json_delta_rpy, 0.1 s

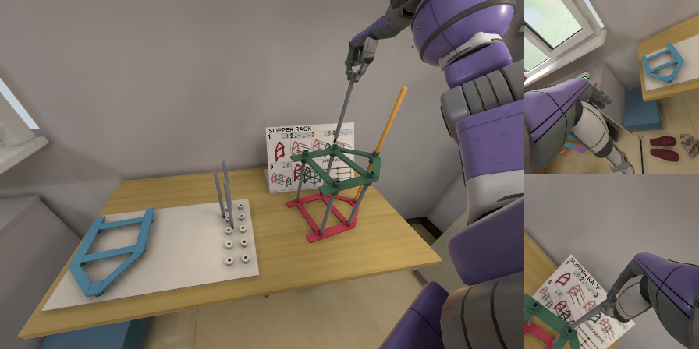R 488 -604 483, 4 -1 -100, 99 -14 4, 1, tips 16 37 124, 16 60 125, 7 45 62, -10 43 56. L 295 456 366, 0 0 -100, -100 0 0, 96, tips 15 12 123, 21 -106 124, 4 -106 125, -13 -107 122. Base. Head -34 38. Camera 139 -48 592, 65 -44 -62, -56 -83 0

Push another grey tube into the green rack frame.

{"right": {"position": {"x": -0.5, "y": -0.8, "z": -1.0}, "grip": 0.00}}
